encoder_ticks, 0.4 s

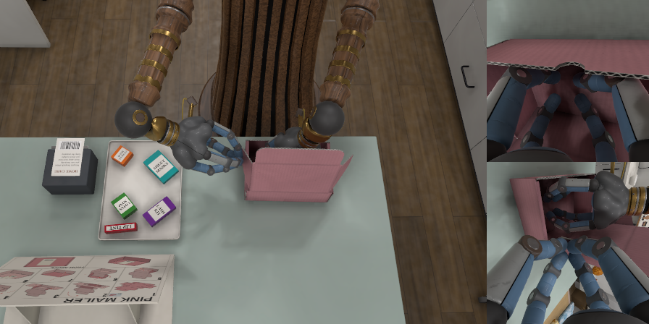R joints 5 6 12 77 52 -96 -58, 574 -148 1002, 7 81 -59, 74 35 57, 9, tips 0 -14 179, 12 0 178, 0 14 179, -14 0 179. L joints -37 6 18 73 15 -68 -36, 553 -19 865, 8 -31 -95, -62 73 -29, 34, tips 0 24 176, 29 0 179, 0 -30 179, -29 0 179. Torso joints 723. Base. Camera 1035 -171 2040, -40 4 -92, 2 100 4
2110,2114,2182,2928,2635,961,1388,9,0,-14,179,12,0,178,0,14,179,-14,0,179,1627,2114,2254,2874,2215,1272,1639,34,0,24,176,29,0,179,0,-30,179,-29,0,179,723,0,0,2048

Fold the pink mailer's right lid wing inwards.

2082,2083,2163,2956,2653,997,1415,8,0,-14,179,17,0,181,0,14,179,-14,0,179,1629,2115,2256,2861,2223,1281,1632,52,0,42,183,29,1,179,0,-29,179,-31,1,179,723,0,0,2048
